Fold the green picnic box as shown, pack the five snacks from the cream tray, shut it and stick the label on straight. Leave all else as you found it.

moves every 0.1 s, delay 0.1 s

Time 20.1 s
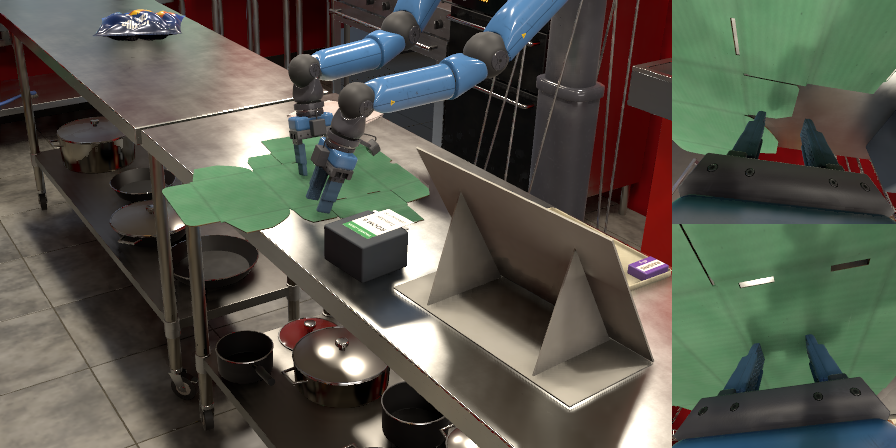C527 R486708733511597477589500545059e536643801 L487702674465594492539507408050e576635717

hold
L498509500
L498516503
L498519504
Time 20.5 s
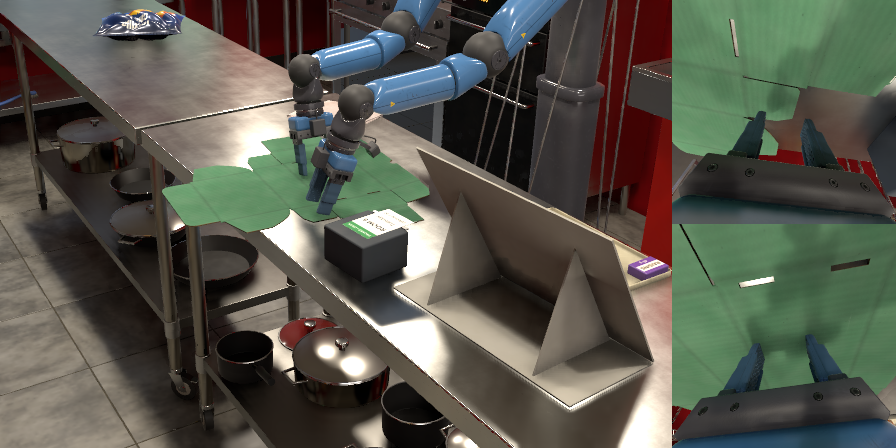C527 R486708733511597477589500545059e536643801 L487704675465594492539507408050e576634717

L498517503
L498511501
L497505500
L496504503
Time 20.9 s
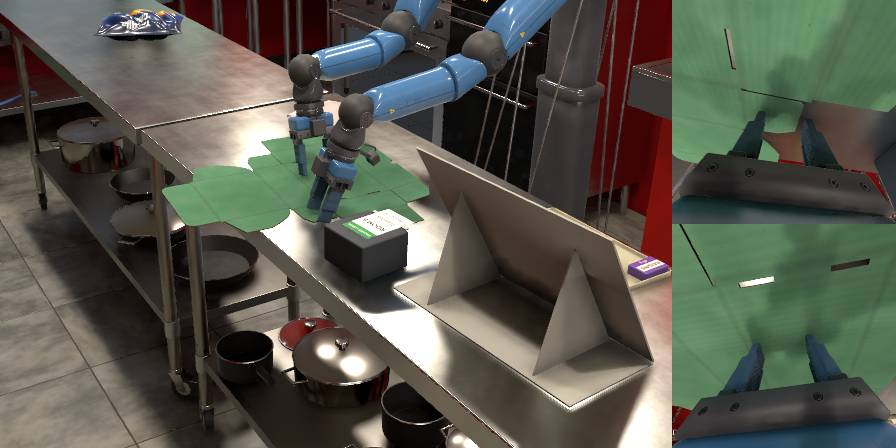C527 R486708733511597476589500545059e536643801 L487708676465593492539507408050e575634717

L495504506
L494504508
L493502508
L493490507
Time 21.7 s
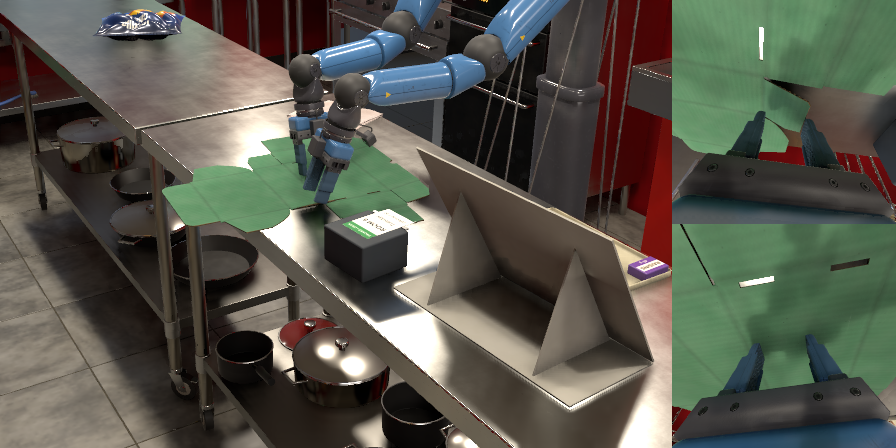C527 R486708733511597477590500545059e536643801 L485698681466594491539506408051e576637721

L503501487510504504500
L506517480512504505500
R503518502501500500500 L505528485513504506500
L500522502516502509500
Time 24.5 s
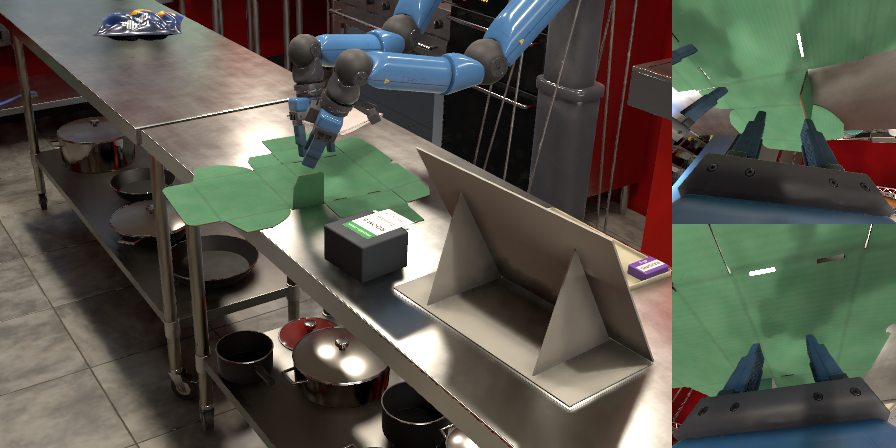C527 R486694733511597477589500545060e538645802 L483684697462590521488517402050e578639721

R509480549495501506500 L513501533490542500508
R510488562493501508500 L513514532490541499500
R511491568493501509500 L511526530491539498500
R511494565494501508500 L511538528491537498500
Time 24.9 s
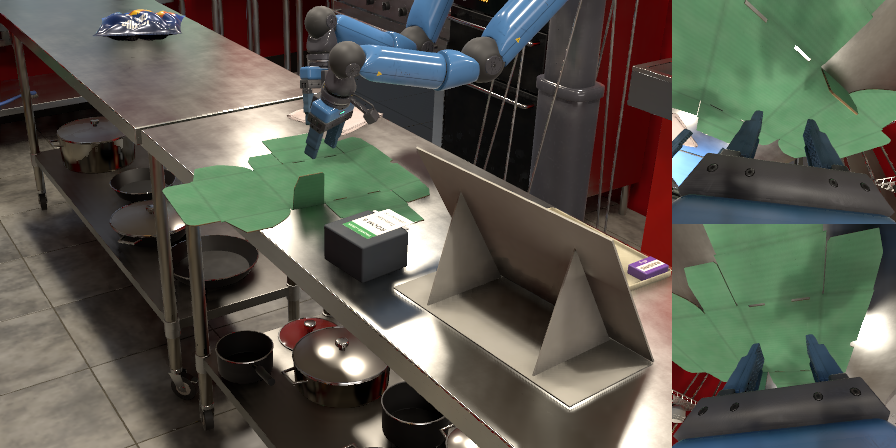C527 R490685755500595468589514543060e547656817 L489687711477594526433504426058e576639725

R510496555495501507500 L510543524492533499500
R506502532497501504500 L507537514495520500500
R503509513 L503526504498508500503
R501515503 L501520499
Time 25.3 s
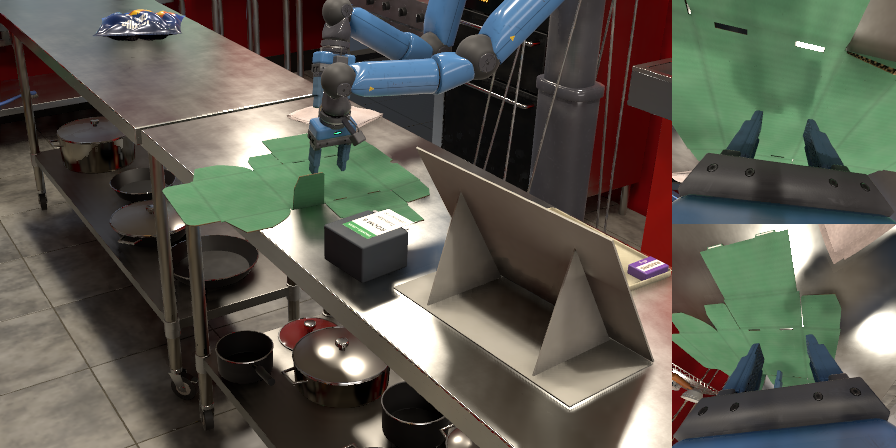C527 R494685775492592462588524540060e561664832 L492703720489597524409500458058e575639730

R500518499 L499515499
R500517500 L499512500
R500513501 L500510500
R500511501 L501511501
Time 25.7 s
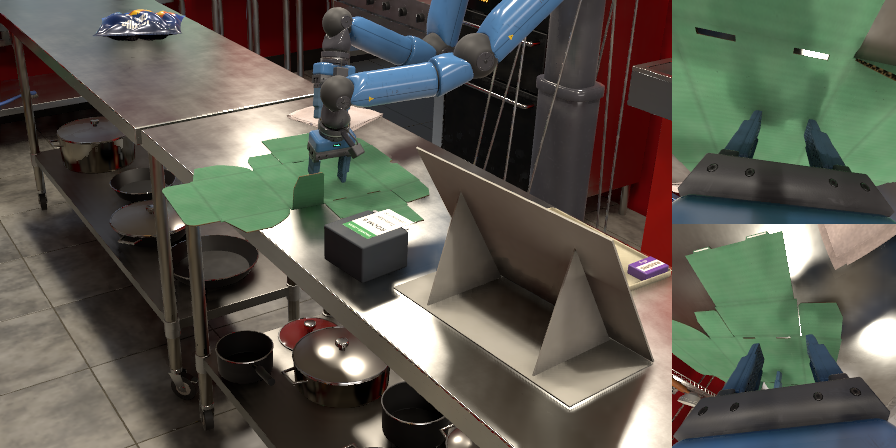C527 R494692774492592463588524541060e564664833 L492708719489597524409500458060e573638730

R499510500 L501515501
R498509499 L501517501
R497507499 L501519501
R497505498
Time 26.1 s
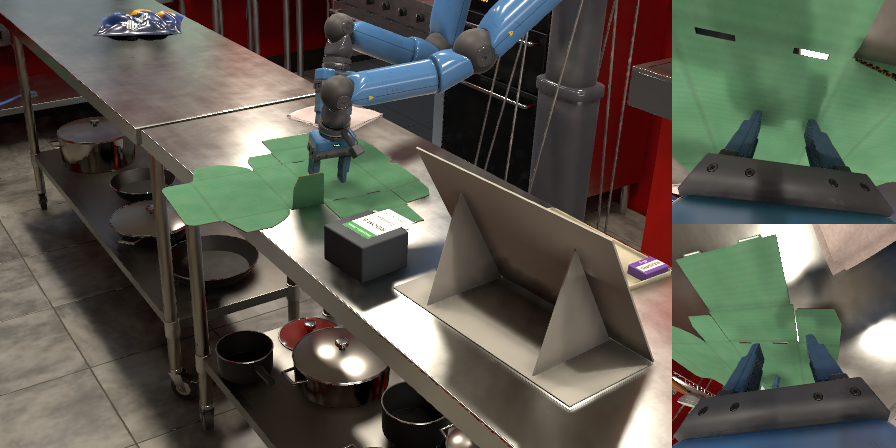C527 R495695775492592462588524540060e565664834 L492708719489597523409500458060e572636730

R496503498500500500500
R496502498
hold
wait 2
R495502497 L501519501
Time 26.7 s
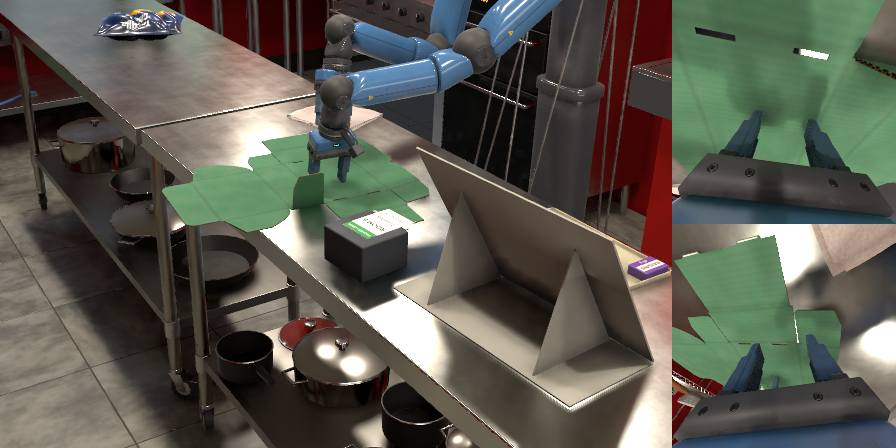C527 R495695775492592462588525540060e565665834 L492708719489597523409500458060e572636730

R494503497
R493503496
hold
hold
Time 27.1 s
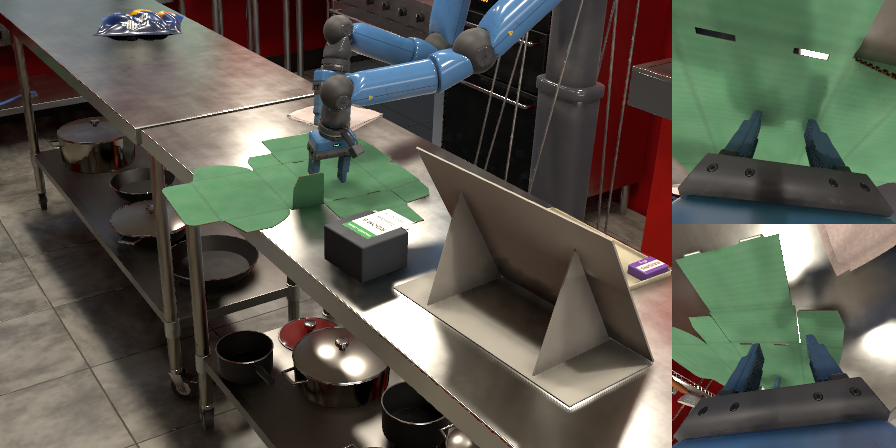C527 R494696775491592462588525540060e564665834 L492708719489597523409500458060e572636730

R501503495502500499500
R525505476510501499500
R549506457518502498500
R556507452520503498500
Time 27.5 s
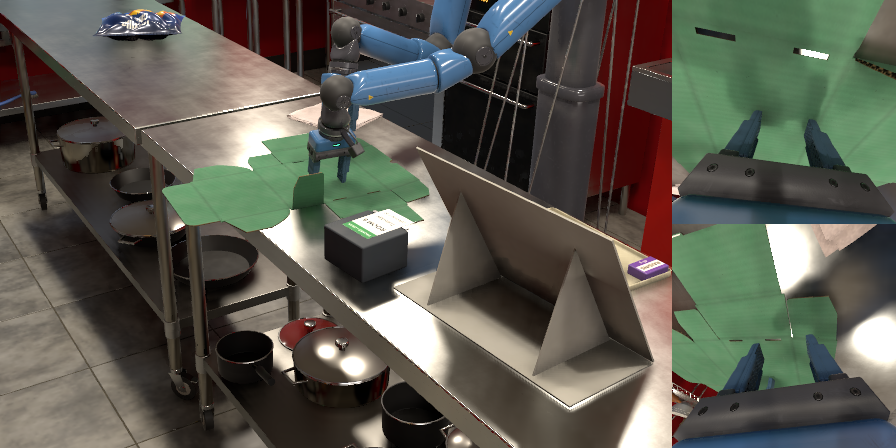C527 R502697768492596472589520542060e565665832 L492708719489597523409500458060e572636729

R549508457518503499500
R533509469513501498500
R518510481508501498500
R505513490504501498500
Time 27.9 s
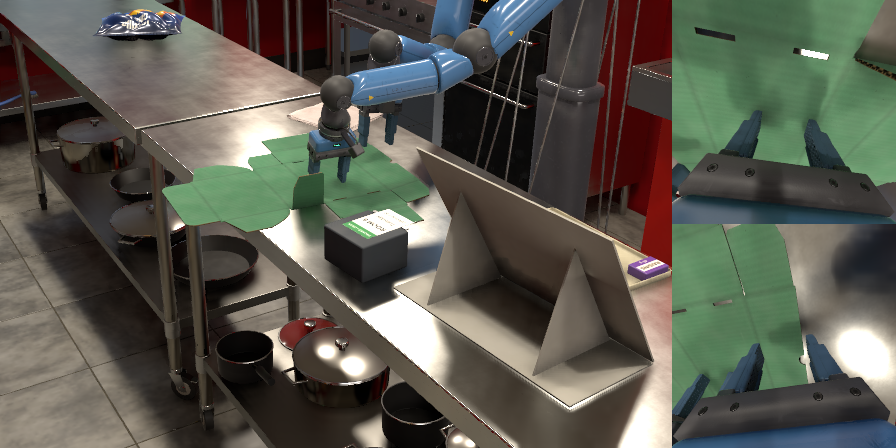C527 R522699753492600495590509542060e566663822 L492708719489597523409500458060e571636730

R498515496
R494517497
R492518496500499499500
R493512497
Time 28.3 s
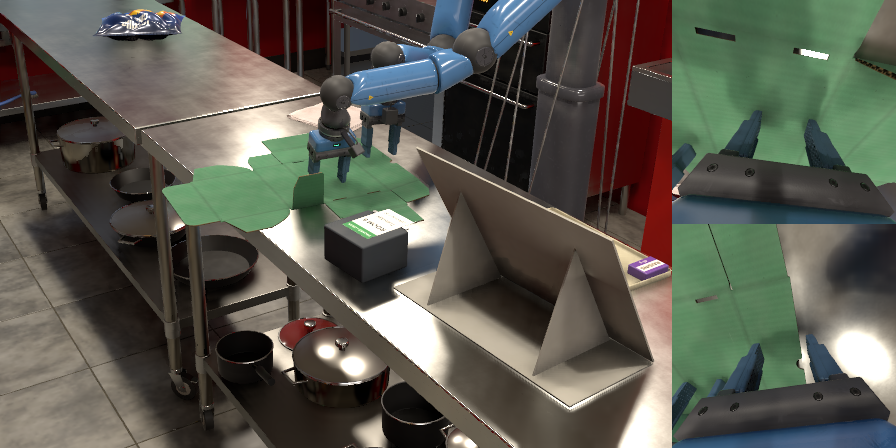C527 R523706752494600497591507542060e566662820 L492708719489597523409500458060e572636730

R495505497500500499500
R494503497
R491503495
R489503495
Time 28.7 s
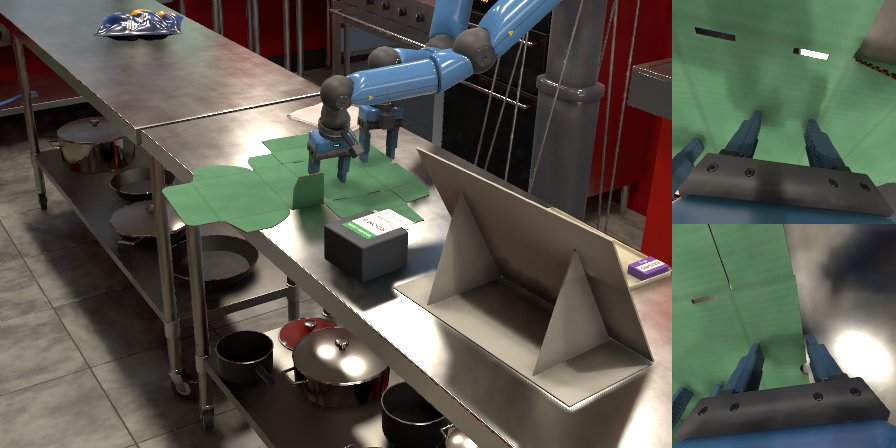C527 R521708751494600497591506542060e565662819 L492708719489597523409500458060e572636730

R489501494
R488494494
R486485493
R495503498500500499500 L496504498
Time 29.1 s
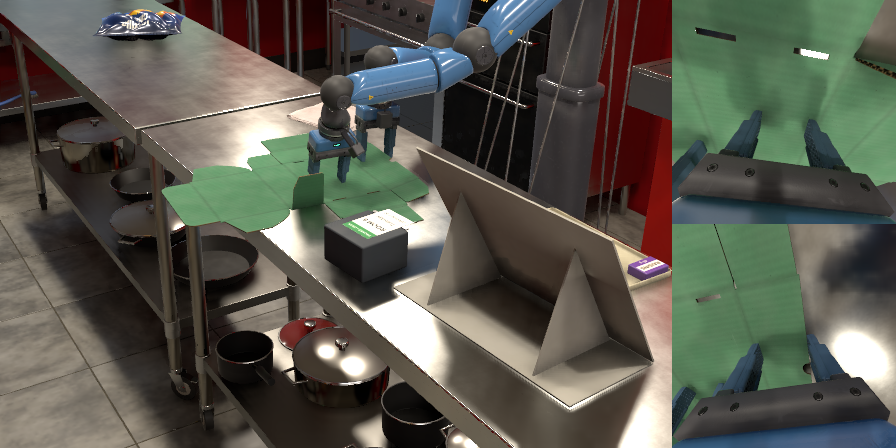C527 R520706751496600498590505543062e564661817 L492708719489597523409500458061e571636729

R499511499 L496504498500500500500
hold
hold
R501500500500500501500
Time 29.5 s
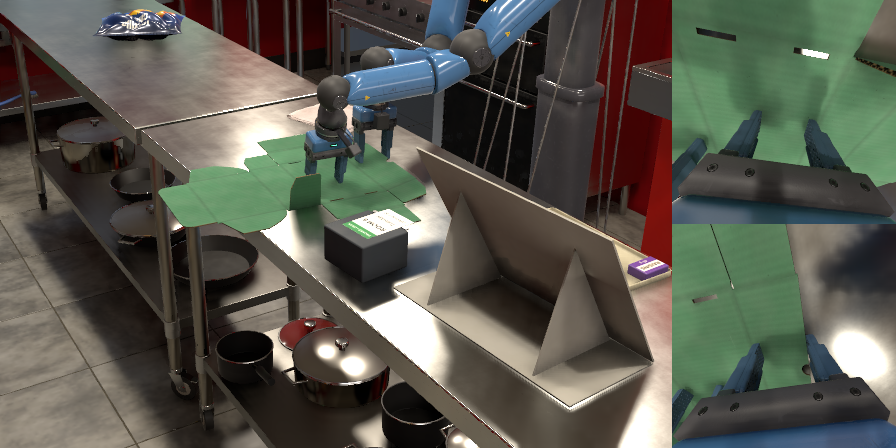C527 R519707750497600498590504543060e564661817 L490708719489597522409500458061e571636730

hold
R499501500500500501500 L501505501
R499501500499500502500 L501508501
R500501499499500502500 L501510501
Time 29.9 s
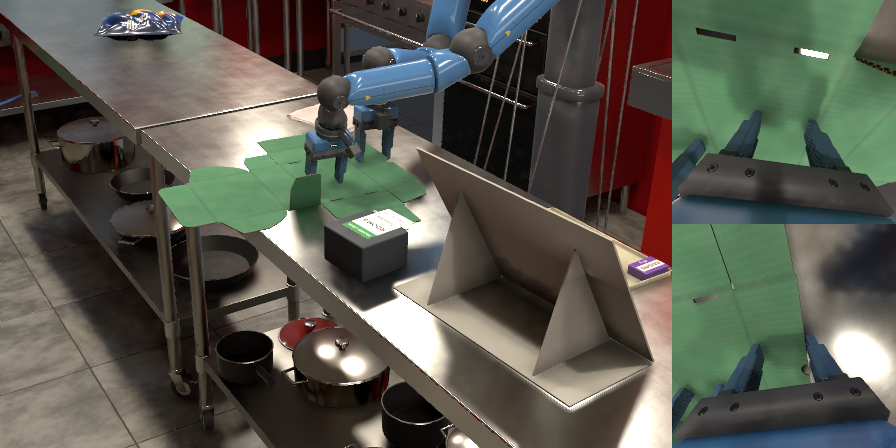C527 R519707750495600498590505543060e564661818 L490708719489597523409500458061e571635729

R500502499499500502500 L502513500
R498502499499500502500 L502514500
R496501498
R495499497499500502500
